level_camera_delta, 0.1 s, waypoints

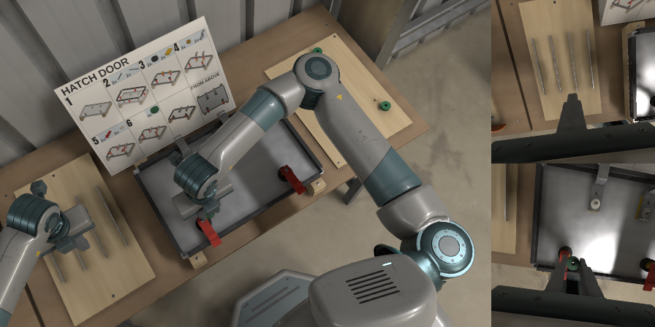R -91 1052 292, 1 100 0, 84 -1 54, 28. L -386 1033 206, 0 100 0, 85 0 53, 0. Base. Camera 1169, 0 93 37, 100 0 0

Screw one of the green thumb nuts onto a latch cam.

R480510488500501502472 L501499501501499500501 B500500500
